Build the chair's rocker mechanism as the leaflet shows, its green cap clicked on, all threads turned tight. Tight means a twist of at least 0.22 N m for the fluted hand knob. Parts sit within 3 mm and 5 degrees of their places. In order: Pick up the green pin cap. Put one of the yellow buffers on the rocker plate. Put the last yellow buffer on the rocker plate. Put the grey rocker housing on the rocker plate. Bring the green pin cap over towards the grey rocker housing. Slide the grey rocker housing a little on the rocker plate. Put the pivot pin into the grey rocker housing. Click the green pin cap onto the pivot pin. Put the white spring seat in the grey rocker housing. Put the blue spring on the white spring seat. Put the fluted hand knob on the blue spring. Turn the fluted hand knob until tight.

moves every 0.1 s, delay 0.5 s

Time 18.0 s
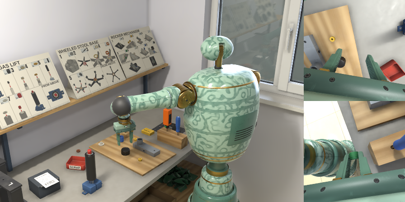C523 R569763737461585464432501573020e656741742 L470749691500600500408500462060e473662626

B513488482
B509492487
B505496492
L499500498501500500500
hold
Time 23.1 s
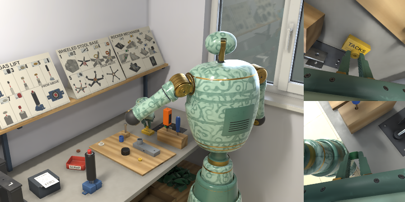C523 R585763765456585471447500584020e671741754 L502774789513593534406500535020e482712697

L523511530501507501500
L517513521501504500500
L509509510501502500500
hold
hold
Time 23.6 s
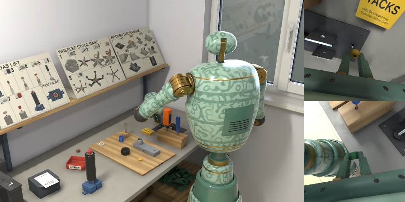C523 R585763765456585471447500584020e671741754 L520776810521593531416501554020e492719721

L500500499
L500501499
L501507498
L502514497
L502515498
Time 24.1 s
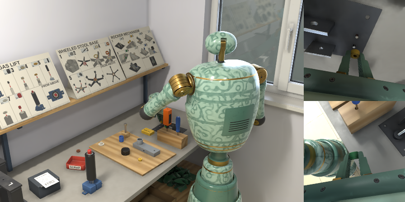C523 R585763765455585471446500584020e671741754 L526780818522593530420500560020e500720731

L501511499
L500508498499500501500
hold
hold
L499500499
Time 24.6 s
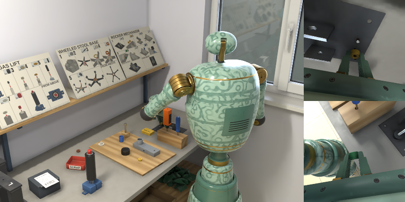C523 R585763765455585471447500584020e671741754 L527785817523592531420500560020e502722730

L499500499500500500510
hold
hold
hold
L500498499
L499489498499501500500
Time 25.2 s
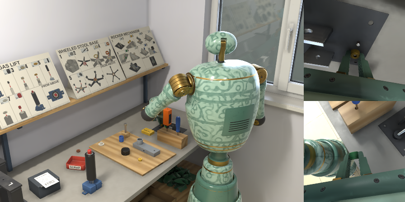C523 R585763765455585471447500584020e671741754 L527787817522593530420500560020e503722731

L497479493499503501500
L489476480499509503500
L481478465499515505500
L474482456498520506500
L468485451497525506510e471484466
L467486448497529506500
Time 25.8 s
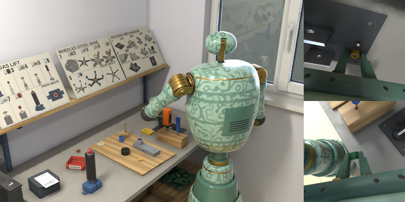C523 R585763765455585471446501584020e671741754 L526783816522593529420500560030e500721729

L468488446496531506500
L470490445496532505500
L473491444496533504500
L477492442495534503500
L481494441495534502500
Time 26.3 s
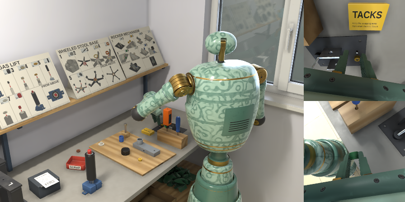C523 R585763765455585471446501584020e671741754 L513773795521596519446495584040e484713712

L485495441495533500500
L488495440495534499500
L492496438495534498500
L494498436495533496500
L495500437495531495500
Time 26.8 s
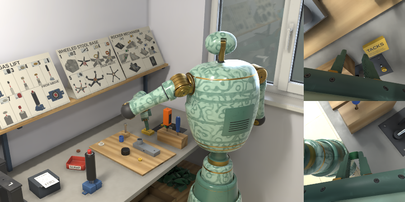C523 R585763765455585471446501584020e671741754 L498768765519598500505499600040e474699693

L496501436495530494500
L496504436495527494500
L496508440496524494500
L496514452497519495500
L495518468497513496500
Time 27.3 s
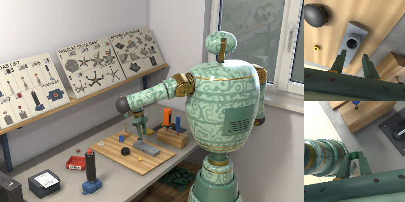C523 R585763765455585471446501584020e671741754 L493766732517597481562504578040e470680677

L497512484498507498500
L499504495
hold
L500499500500500500500
hold
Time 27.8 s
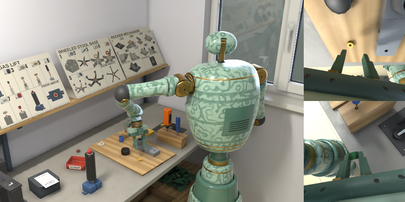C523 R585763765455585471447500584020e671741754 L491770702515593467590501544040e470667672

hold
L502511498
L504522496
L503524497
L501521499
L501513499
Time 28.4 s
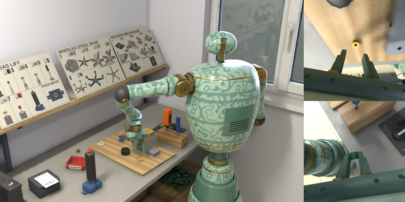C523 R585763765455585471446500584020e671741754 L490773700515593466592500540040e470667671

L501505500
hold
hold
L499499500500500500472
hold
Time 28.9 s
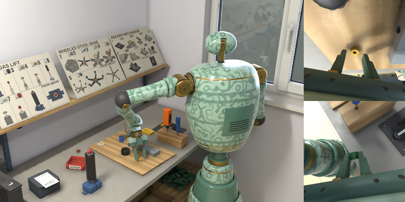C523 R585763765455585471447501584020e671741754 L491783698515593465592500540040e471677672

hold
hold
hold
hold
L501485502501497501500
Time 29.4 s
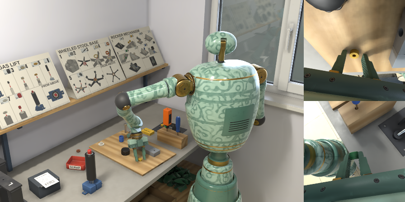C523 R585763765455585471446500584020e671741754 L491783698515593465592500540022e471677672

L502470507501493502500
L504464522502486504500
L504466537503480505500
L503474548503477505500
L502482556504474505500
L502489560504471504500
L502493560505470504500
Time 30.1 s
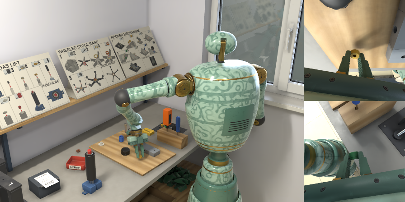C523 R585763765455585471446501584020e671741754 L491777700515593467589501545020e471671672

L503496559505469503500
L505499558504469502500
L508501557504468501500
L511503556504468500500
L514504554504469499500
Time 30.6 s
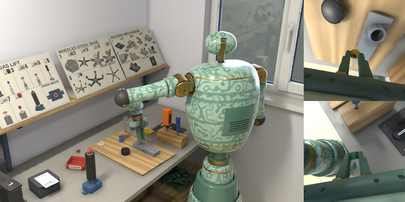C523 R585763765455585471447500584020e671741754 L493765726518597481560505579020e470676675

L517506553504469498500
L521508553505469497500
L526509552504469496500
L529511550504470495500
L531513549504472494500
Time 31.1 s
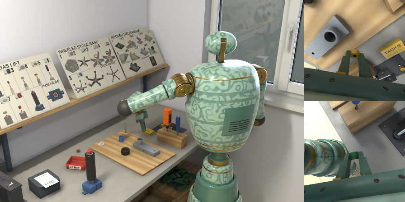C523 R585763765456585471447500584020e671741754 L497765761521598501499500600020e474699692

L532516548503474494500
L529518545503477494500
L523519537503482495500
L515518526502488496500
L507511513502494498500
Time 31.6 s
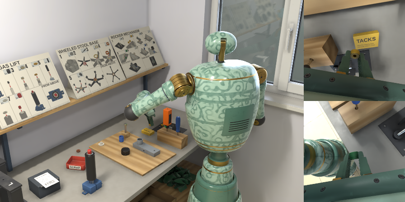C523 R585763765456585471447500584020e671741754 L510770789522596519444496583020e484713710

L502504504
hold
hold
L499507501499500501500
L499512503
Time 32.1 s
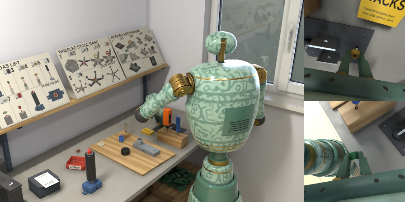C523 R585763765455585471446500584020e671741754 L522780809523593529420501560020e496721722

L500512503499500501500
L499510501
L499508500
L500508499
L500505499
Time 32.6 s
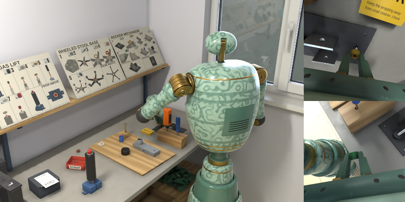C523 R585763765455585471447500584020e671741754 L522782810522593530419500559020e497722723

hold
hold
L500501499500500500510
hold
L500501499
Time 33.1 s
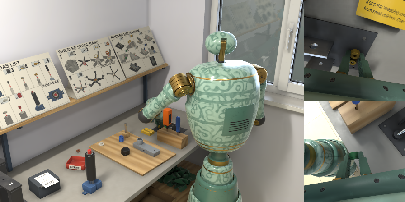C523 R585763765455585471447500584020e671741754 L522787811521593529419500559020e499723724

hold
L500495498500501500500
L499484496499502501500
L492475490499507502500
L481473479499515503500
L471476471498522504540
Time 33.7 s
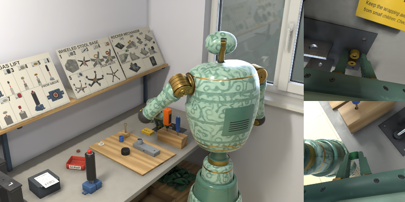C523 R585763765455585471447500584020e671741754 L522787810521593530419500559030e498723724

L464479466497527505540
L463482463496530505540
L466484461497531504515
L472487459497532502500
L477489455497533501500
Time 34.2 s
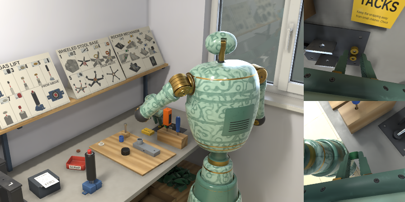C523 R585763765455585471446500584020e671741754 L518778805522594526427498568030e492718721

L482491453497532500500
L487493451497532499500
L492495448497532497500
L496497446497532496500
L498500444497531495500
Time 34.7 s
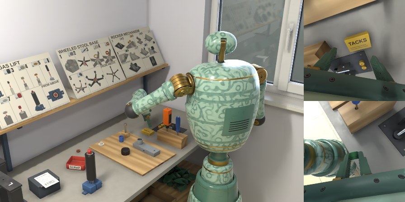C523 R585763765455585471447501584020e671741754 L499768783524597506480499598084e478705706

L498504442497529494500
L498510450498525494500
L497518465499519495500
L497517480499511497500
hold
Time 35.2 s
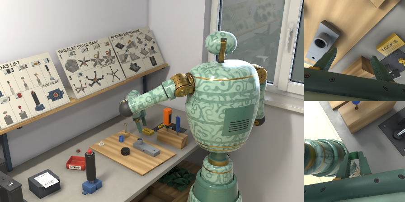C523 R585763765455585471446501584020e671741754 L493765758526596489533502594084e473698694

L500502498
hold
hold
L501510499
L502521499499501499500
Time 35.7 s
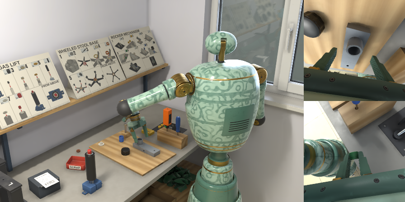C523 R585763765455585471447501585020e671741754 L492771736528593475567500574084e472693683

L502524499
L500520499
L500512500
L500505500
L500501500
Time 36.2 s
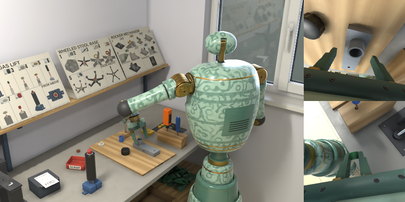C523 R585763765455585471446500584020e671741754 L492775736528593475567500574084e474696684

hold
hold
L500499500500500501460
L500499500500500500460
L500500500500500500471
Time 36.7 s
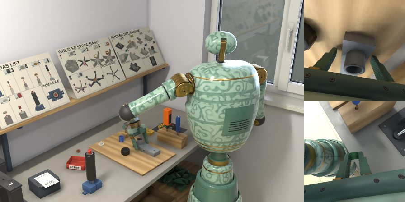C523 R585763765455585471446500584020e671741754 L492783735528592474568500573084e475700685

hold
hold
hold
L501487500
L501473501
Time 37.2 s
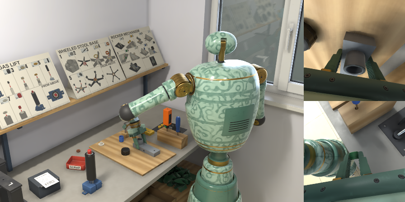C523 R585763765455585471446500584020e671741754 L492783735528592474568501573056e475700685

L503460504500498500500
L506450507500497499500
L508445509500497499500
L509445510499497499500
L509446510499497499500
L509447510500497499500
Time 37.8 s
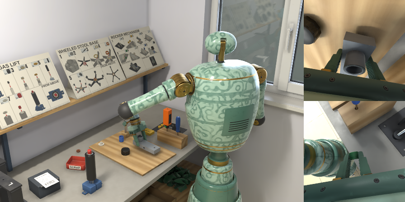C523 R585763765456585471446501584020e671741754 L492776736527593474568501573056e474696684

L510447512500496499500
L513448515499496500500
L518453522499497500500
L522460528500498499500
L527470534
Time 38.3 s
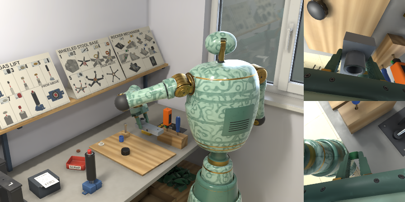C523 R585763765455585471446501584020e671741754 L496747741529593476563500577056e470684684

L531479538500499499500
L533488540
L533494541
L534497541
L534499540e521511549
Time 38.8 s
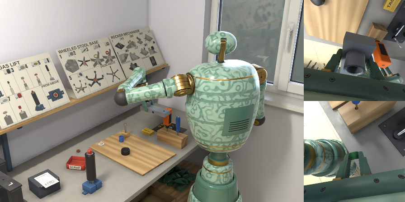C523 R585763765456585471447501584020e671741754 L506723753530593478559500581056e468682694

L531507538e523515542
L527517533
L516530520
L506540507
L500545499
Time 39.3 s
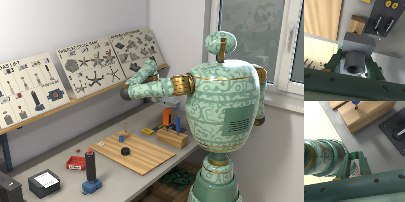C523 R585763765456585471447501584020e671741754 L523720775530593478558501581056e473686723

L497545496
L497542495e512530485
L497538495
L497532495
L497524496
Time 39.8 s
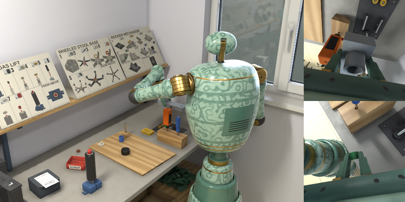C523 R585763765455585471447501584020e671742754 L533735787530593479558500581056e484697736

L498512497
L499503499
L500499499499499499500
hold
hold
